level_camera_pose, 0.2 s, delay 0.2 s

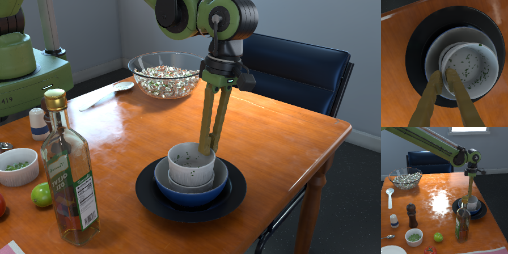R 39 407 649, -14 98 -11, -73 -18 -66, 3. Camera 523, 0 49 87, 100 0 0
R510602412486598489427482434003

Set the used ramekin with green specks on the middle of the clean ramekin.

R510602412486598489427482434031
